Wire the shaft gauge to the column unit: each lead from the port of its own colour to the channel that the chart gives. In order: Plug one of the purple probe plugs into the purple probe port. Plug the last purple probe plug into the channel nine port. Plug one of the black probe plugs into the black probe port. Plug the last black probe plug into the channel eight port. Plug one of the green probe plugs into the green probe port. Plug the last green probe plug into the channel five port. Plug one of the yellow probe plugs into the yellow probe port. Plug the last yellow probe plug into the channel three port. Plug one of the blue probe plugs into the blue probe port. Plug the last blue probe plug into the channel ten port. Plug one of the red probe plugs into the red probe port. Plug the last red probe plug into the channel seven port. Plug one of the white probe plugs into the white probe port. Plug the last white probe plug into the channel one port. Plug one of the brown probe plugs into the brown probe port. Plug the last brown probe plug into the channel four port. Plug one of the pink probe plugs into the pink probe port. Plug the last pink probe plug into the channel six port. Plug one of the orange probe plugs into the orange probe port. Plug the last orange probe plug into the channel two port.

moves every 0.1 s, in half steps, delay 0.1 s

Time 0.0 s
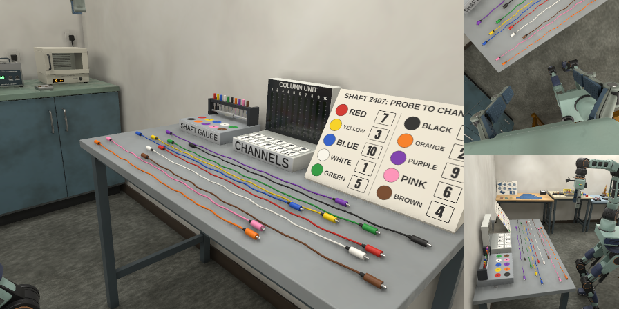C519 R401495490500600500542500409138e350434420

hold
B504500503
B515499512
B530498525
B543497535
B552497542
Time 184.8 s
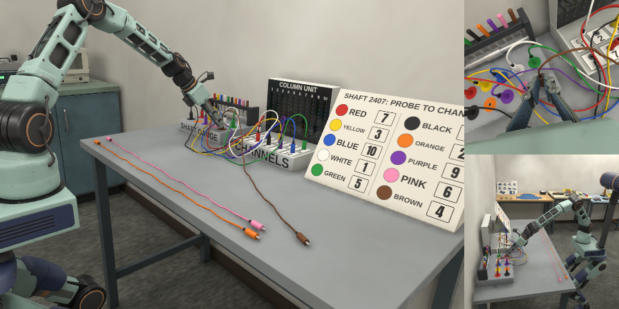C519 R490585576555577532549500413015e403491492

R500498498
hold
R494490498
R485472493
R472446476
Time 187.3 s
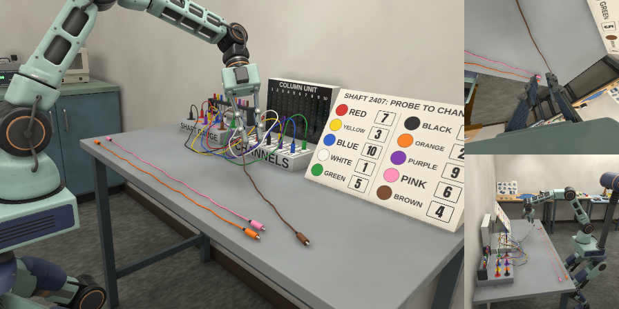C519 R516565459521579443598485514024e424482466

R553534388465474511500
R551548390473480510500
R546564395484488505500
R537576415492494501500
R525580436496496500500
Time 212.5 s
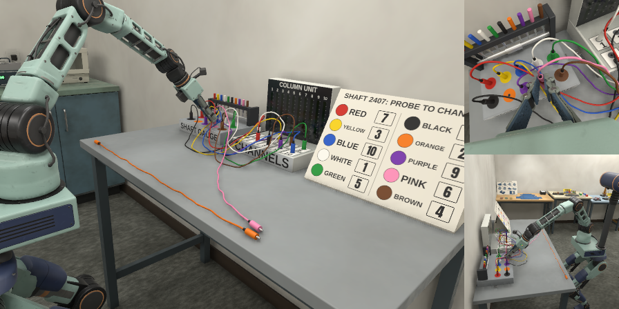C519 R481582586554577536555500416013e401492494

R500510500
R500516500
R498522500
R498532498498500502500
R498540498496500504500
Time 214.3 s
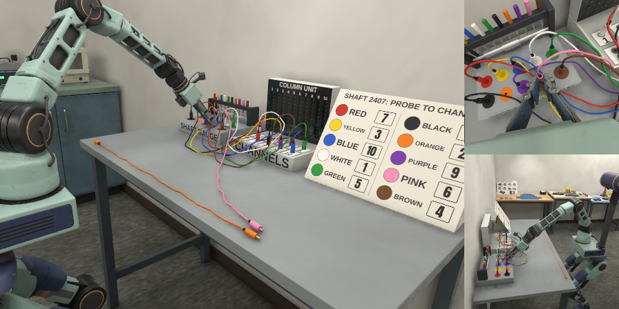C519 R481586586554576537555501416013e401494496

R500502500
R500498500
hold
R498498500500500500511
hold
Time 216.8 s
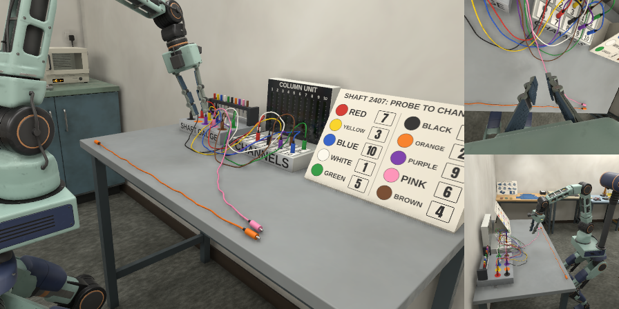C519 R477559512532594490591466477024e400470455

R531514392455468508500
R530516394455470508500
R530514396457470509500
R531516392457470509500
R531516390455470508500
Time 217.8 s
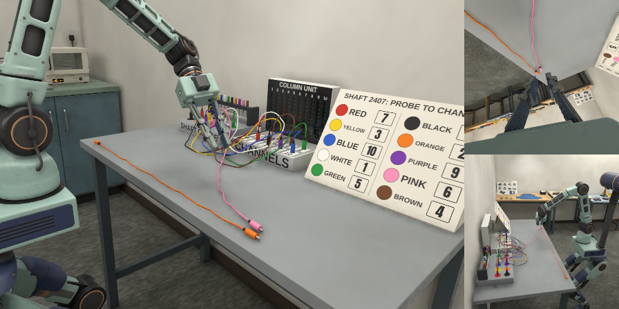C519 R494569453541570441585493552024e406471454

R537572411488490501500
R533578432
R526572456
R516550477
R507530489
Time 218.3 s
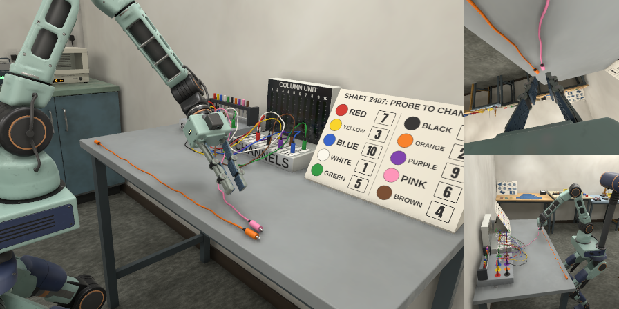C519 R503587431544564438581501559024e416476461

R502512496
hold
hold
hold
hold
R507504493
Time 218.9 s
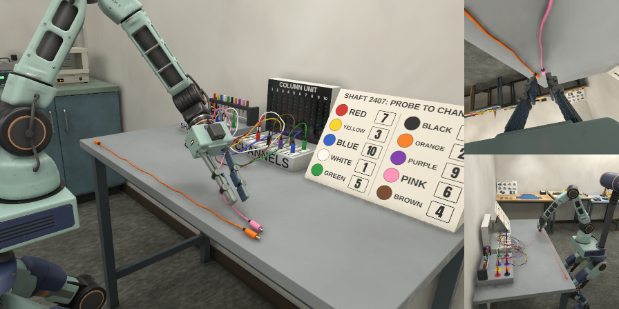C519 R504591430544565438581500558024e419478463

R515510485500502500500
R526518474498504498500
R533526466498504498500
R531532466500502500500
R522532472
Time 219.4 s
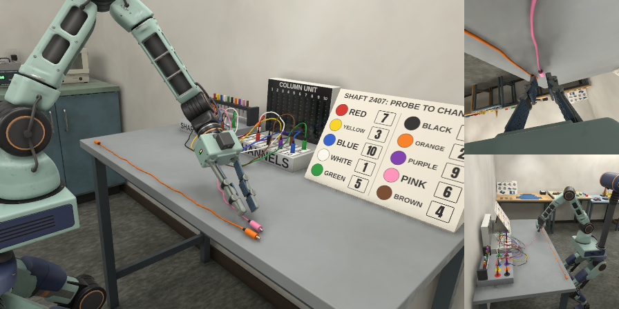C519 R510596424543564436583500556024e425482466

R513524485
R507516493
R500508498
hold
R500504500
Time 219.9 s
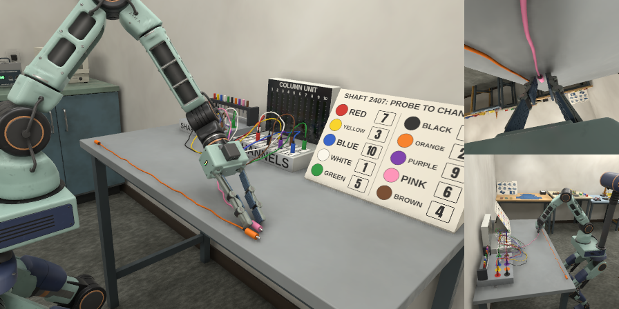C519 R513600421543564436583500556024e430486468

hold
R500504500500500500490
R500504500500500500490
R500504500500500502490
R500504500502500502486
hold
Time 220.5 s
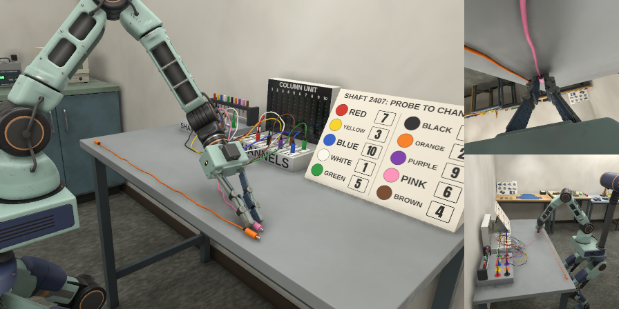C519 R513600420543564436583500556013e430486468

R498504500500500500500
hold
hold
R498484506
R495458512
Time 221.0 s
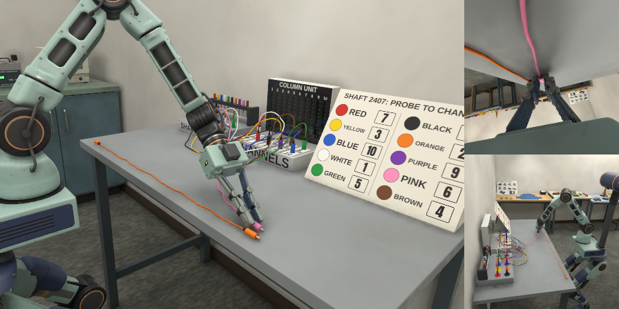C519 R513599421543564436583500556013e429485467

R494422522
R494398530504502500500
R491390543510508501500
R487392557518512499500
R484408575530518498500
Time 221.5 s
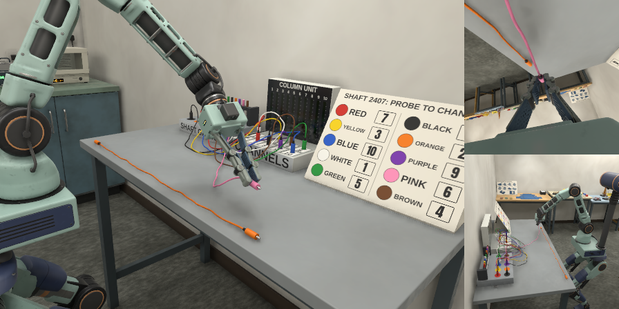C519 R511576429541567439585497553013e417475457

R481428589538524497500
R480450601544528498500
R478472605546528498500
R478486605546528498500
R477496609548530498500
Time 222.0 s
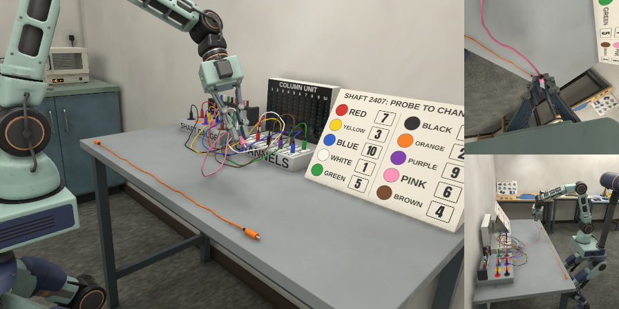C519 R505560454532586460594479528013e408470449

R477500609548530498500
R477502607546528498500
R477502607546528498500
R477502607548528498500
R483502609548528496500
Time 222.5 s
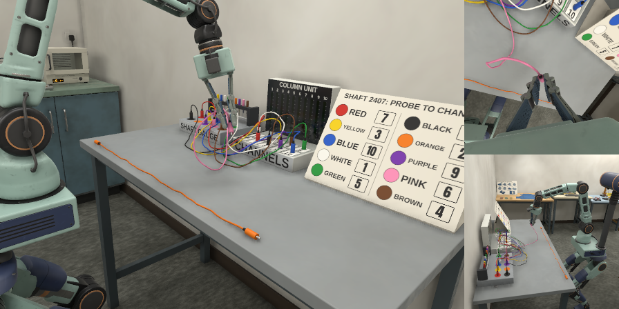C519 R498560484527596493596473490013e406470449

R489502608546528496500
R499502610548528498500
R507502609548528496500
R522504606546528496500
R532504607546528496500
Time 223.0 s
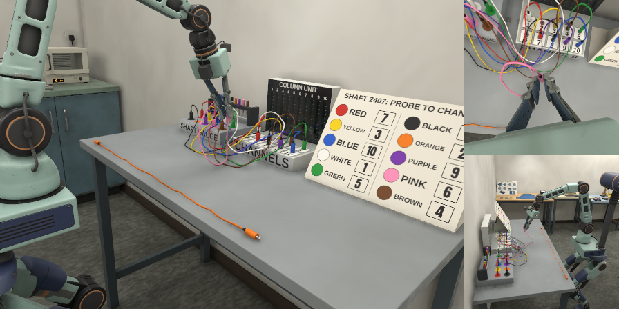C519 R497560513532591526588482455013e405470449

R545506610544526498500
R556512607538522497500
R560532605526516496500
R555554593514508497500
R537572565508504497500
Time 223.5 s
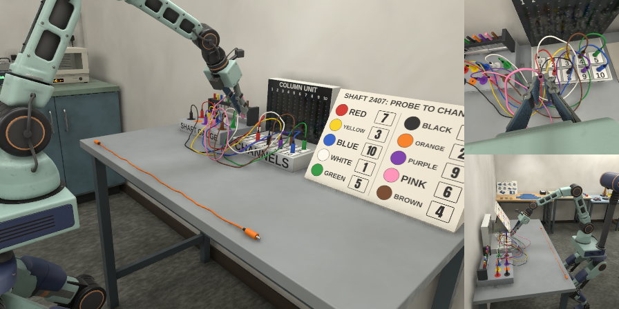C519 R510564542540579547577499436013e415475459

R518580531504502498500
R505560508
R502536500
R500516498
hold
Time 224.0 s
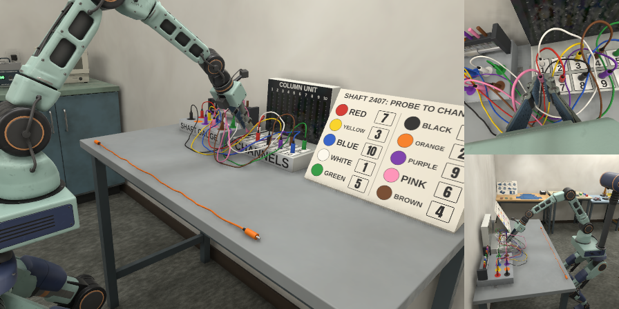C519 R514579548542577548576500435013e425483467

hold
hold
hold
hold
hold
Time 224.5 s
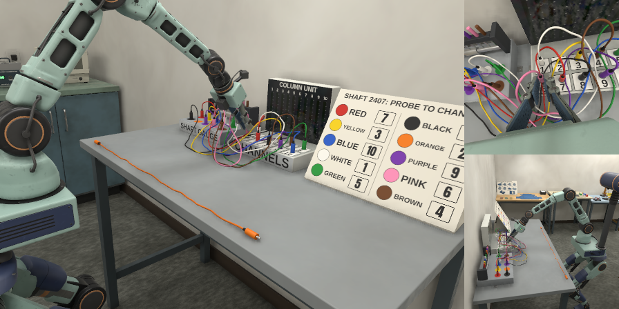C519 R514579548542577548576500435013e425483467

hold
hold
hold
hold
hold
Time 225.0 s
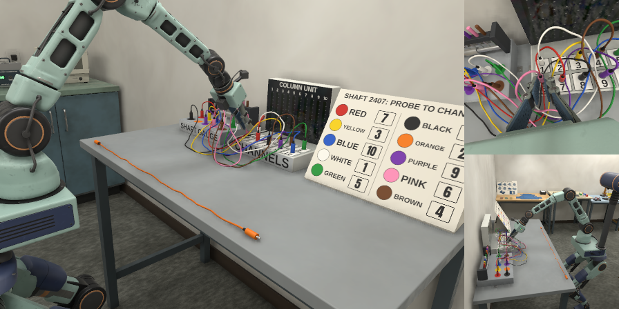C519 R514579548542577548576500435013e425483467

hold
R500502500
R500504500
R500508500
R500510500
R500514500
R500518500
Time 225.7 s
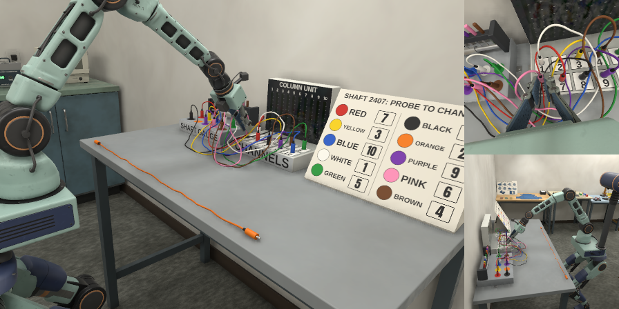C519 R514581548542577548576500435013e426483468

R498528498
R498540496496500504500
R501546492
R499552492
hold
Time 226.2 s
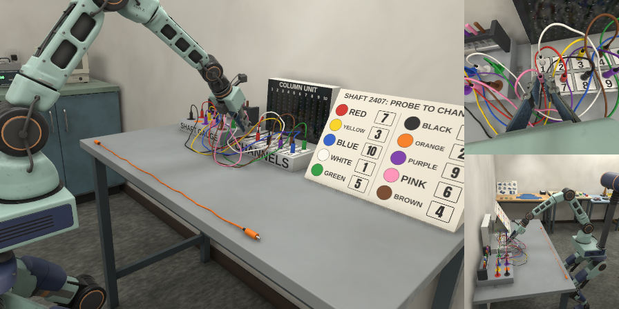C519 R514582549543575550576500435013e428484467

R500540498494500506500
hold
hold
R496536496
R496540496494500506500
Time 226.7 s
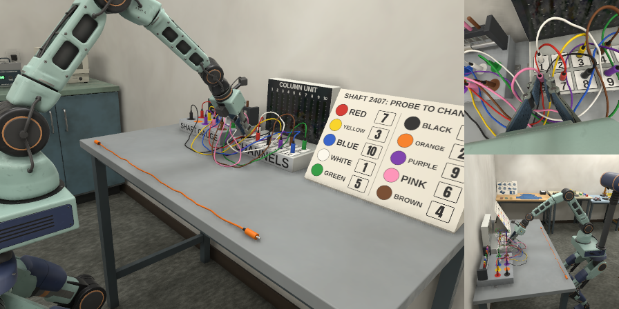C519 R514585548542576549576499435013e428485468

hold
hold
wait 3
R498518496496500506500
R500496498498500504500
R500480498
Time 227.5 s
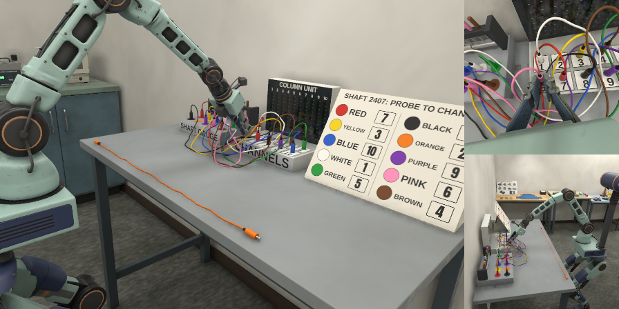C519 R514585548543576549576499435013e428485467

R500468500
R500458500e478488504
R500460498e480488500
R498486500e492496499
R502494500
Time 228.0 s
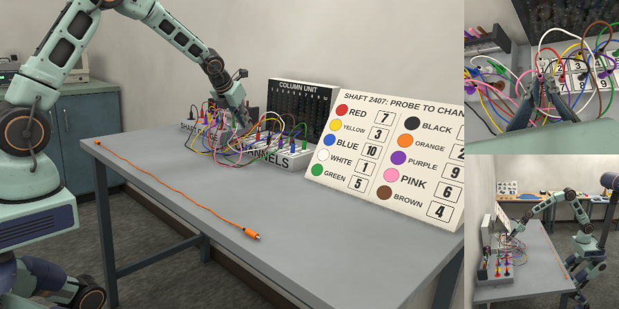C519 R514578548542577548576500435013e424483468

R500496500
hold
hold
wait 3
R500510500
R500518500
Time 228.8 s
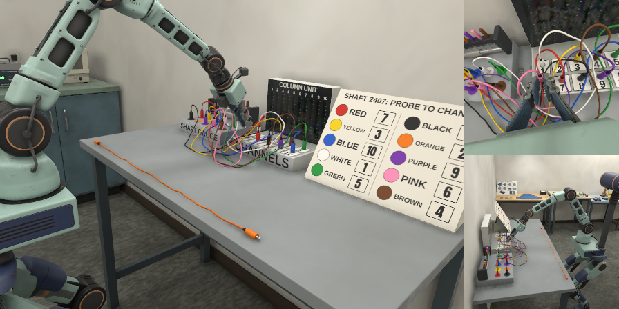C519 R514578548542577548576500435013e424483468

R500522500
R500518500
R500516500
R502512502
R507506507
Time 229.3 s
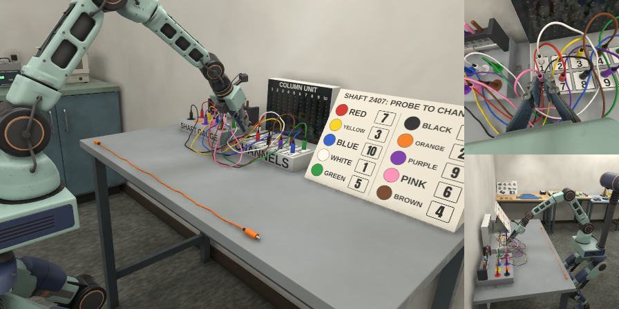C519 R514582548542577548576500435013e426484468

R511504513
R501502514
R485500509
R478498496
R483498487
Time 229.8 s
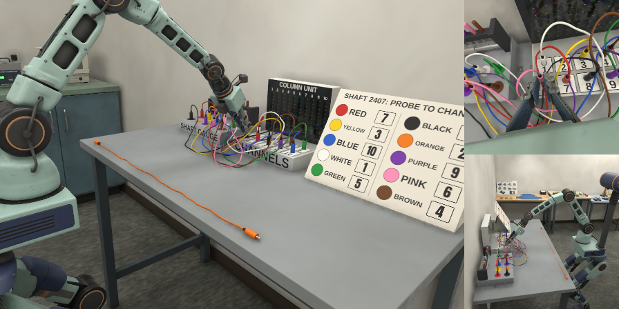C519 R513583551542577548576500435013e426485470

R491500481
R502500478
R513500483
R519500491
R522502502
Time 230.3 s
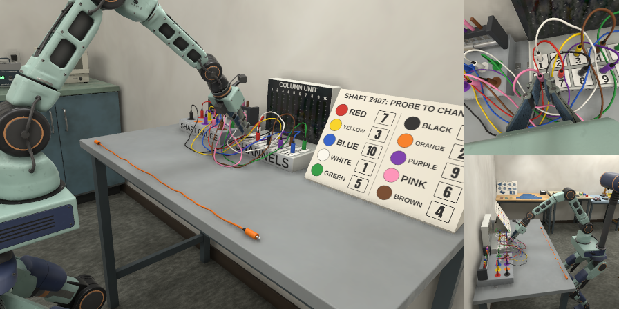C519 R514583546542577548576500435013e426483466

R519500512
R509500519
R498500522
R489500509
R487500493
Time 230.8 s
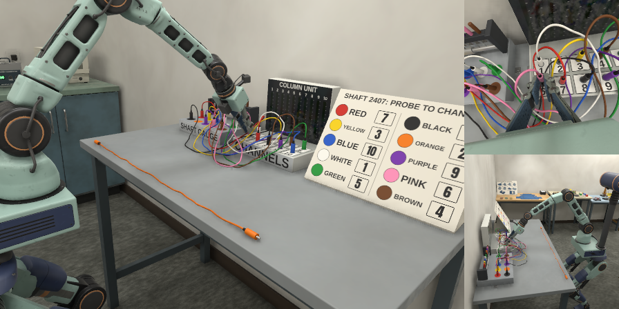C519 R516583550542577548576500435013e427485469

R489498489
R494502496
R500510500
R500518500
R500524498498500502500
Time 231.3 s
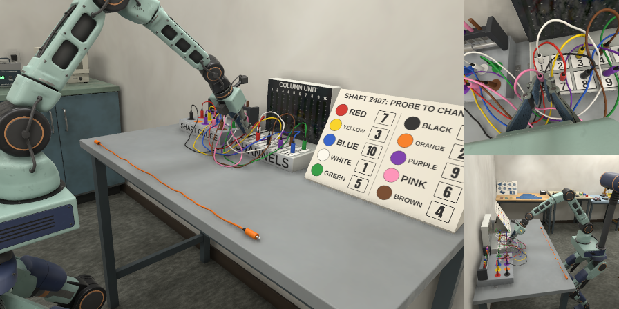C519 R514583548542577548576500435013e427484468

R498534498
R498540498496500504500
R498544496
R498544498
hold
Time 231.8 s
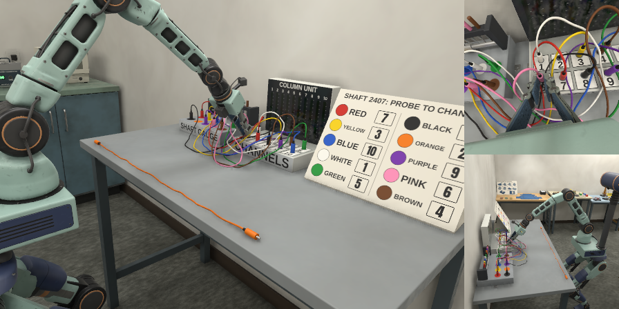C519 R514585548543576549576499435013e428485468

hold
R498542496
hold
hold
R498546496
R496552496493500509500
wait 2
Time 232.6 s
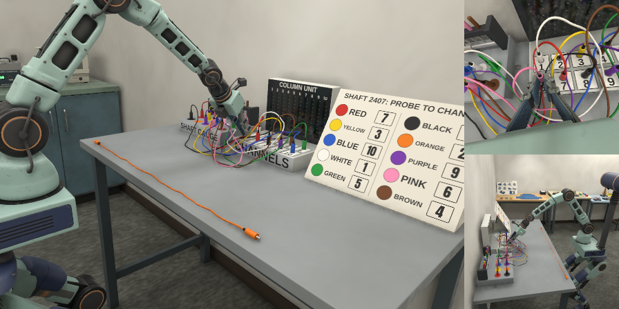C519 R514585548543575550576499435013e429485468

hold
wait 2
R498526496493500507500
R500506498496500506500
R500490498496500504500
R500476498
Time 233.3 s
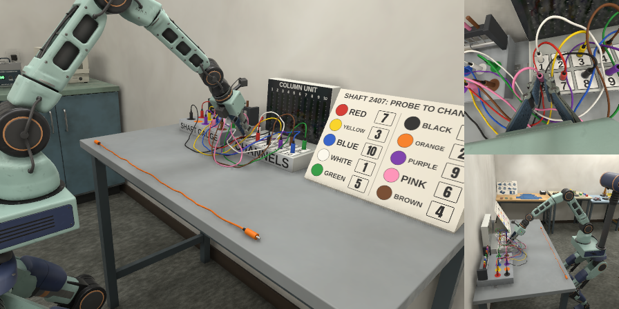C519 R514585549542576549576500435013e428485468

R500468498
R500462498
R500462500
R498490498
R500500500
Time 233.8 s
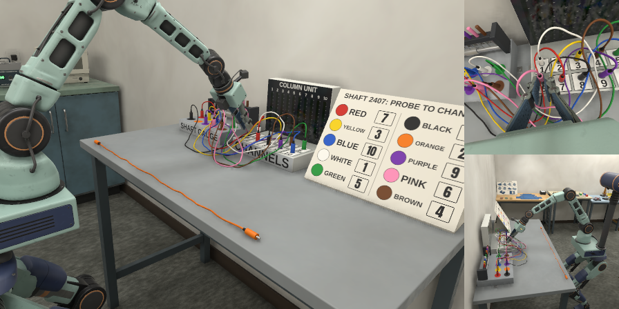C519 R514579548542577548576500435013e425483468

hold
hold
hold
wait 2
R501504492
R501510486
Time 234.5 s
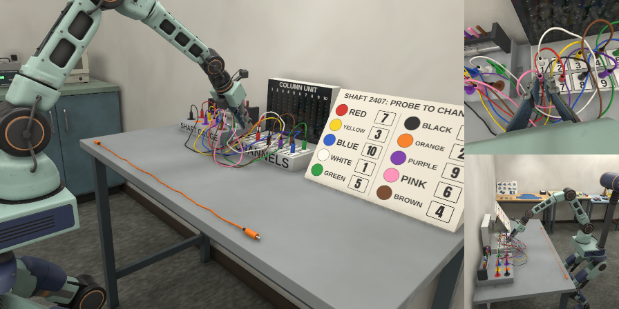C519 R514579548542577548576500435013e425483468

R499514484
R497516484
R497514490
R494510496
R488508505
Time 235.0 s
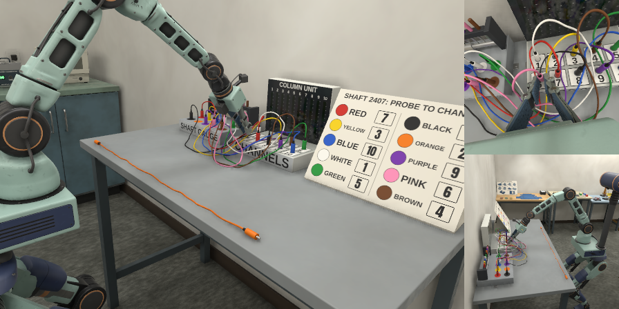C519 R514582544542577548576500435013e426482465

R483502513
R481500517
R476500518
R474500518
R472500518
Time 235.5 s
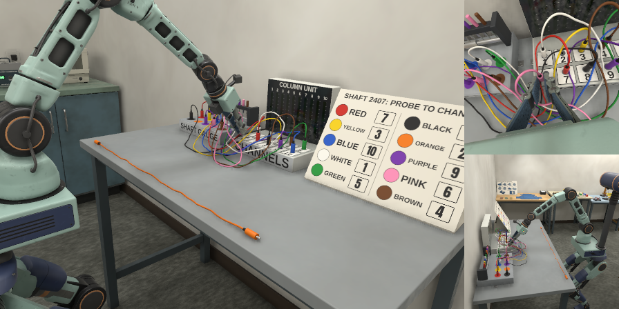C519 R508583548542577548576500435013e423482467

R474500518
R474500518
R479500516
R483500513
R491500507
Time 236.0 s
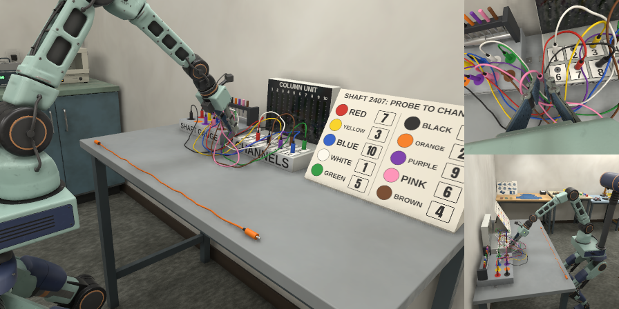C519 R502583553541577548576500435013e419481470

hold
R510492495
R523486490
R537484487
R545488486
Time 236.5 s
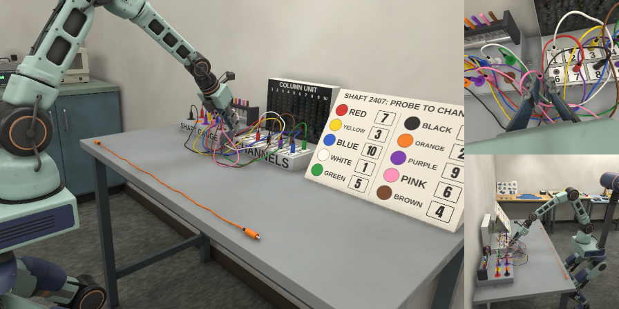C519 R504581552542577548576500435013e419481470

R543494485
R535498489
R523500492
R512500495
hold
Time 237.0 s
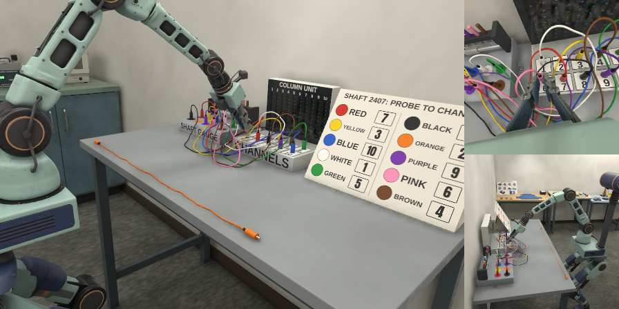C519 R514580549541577548576500435013e425483468

hold
hold
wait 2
R500508500
R500516498
R500516498
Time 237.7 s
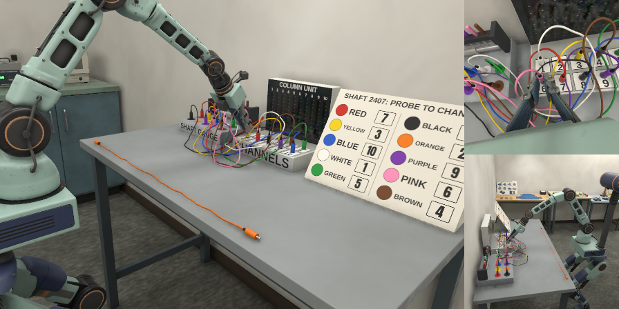C519 R514581549542577548576500435013e425483468

R500514500
R498514500
R498518500
R498524498
R498534498498500502500
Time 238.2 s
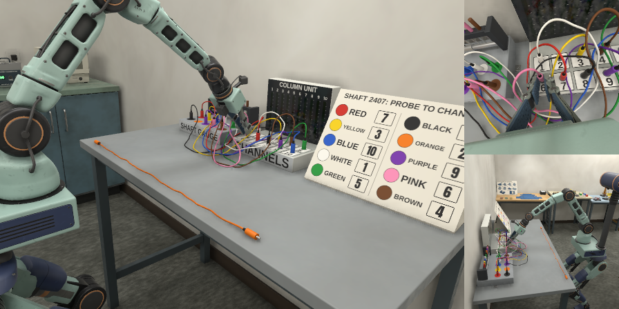C519 R514584548542576549576500435013e427484468

R498540498496500504500
R498544498
hold
R498536498493500507500
hold
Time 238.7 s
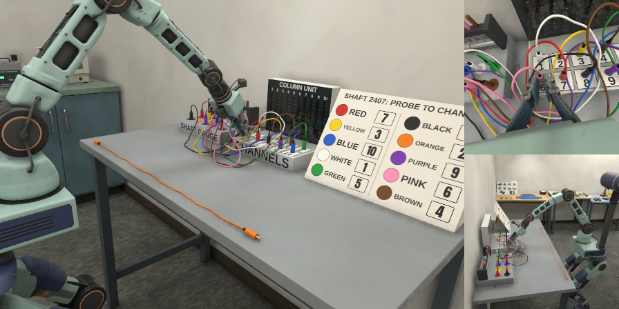C519 R514586548543576549576499435013e429485468

hold
R498524498496500504500
R498512500
R500504500498500504500
R500500500
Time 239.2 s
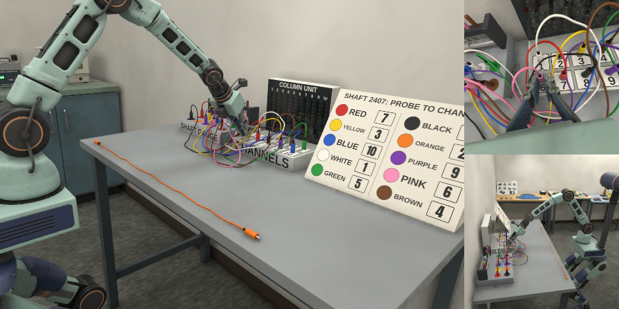C519 R514586548542577548576500435013e428485468

R500498500
R500498500498500500511
hold
hold
hold
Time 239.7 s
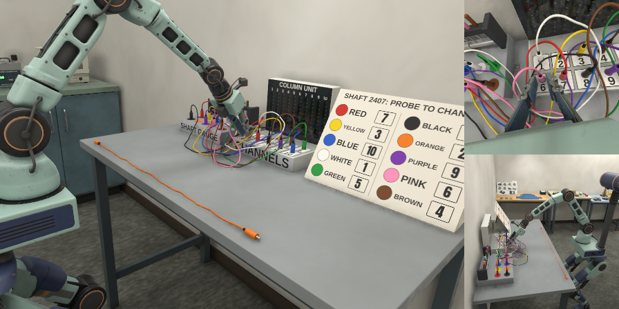C519 R514585549542577548576499435024e427485469

R498498498
R493482491
R483460483
R462434469502502504500
R441418461501506508500
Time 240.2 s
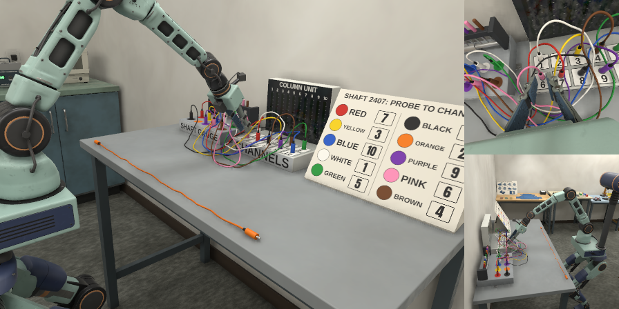C519 R511579546542577548575500434024e424482466

R421420464500514520500
R404434468499524532500
R406454476497530540500
R409468483499532544500
R411478487498532546500
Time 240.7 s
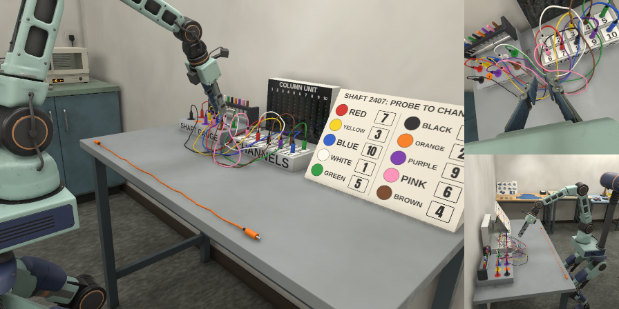C519 R488562537529586541559517421024e406472456

R411484489499532544500
R408488493499534544500
R410494495498534546500
R408498499500534546500
R408502501500532546500
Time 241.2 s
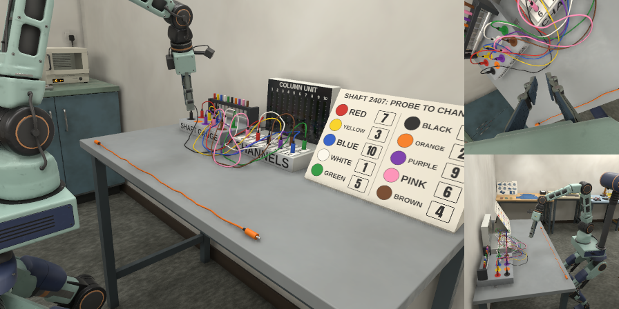C519 R464558534504593536521534408024e400469452

R409506503500532544500
R411510503498532546500
R409512505500532546500
R409516507500532544500
R411516507500532544500
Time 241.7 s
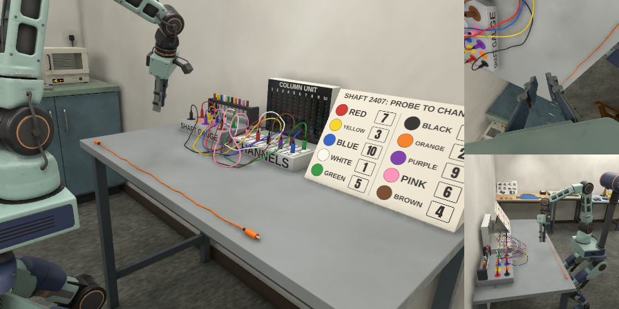C519 R439561534477589539477534409024e398468449

R411518507500534546500
R413518507500532544500
R411522507500532544500
R407532511499532542500
R404544516499530540500
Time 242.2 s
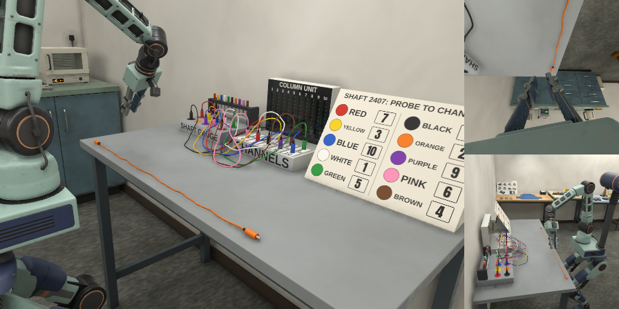C519 R414566536456575550439516422024e396468447

R406560525501524532500
R413576529502516522500e508512555
R433582531501508512500
R458578529
R480556521
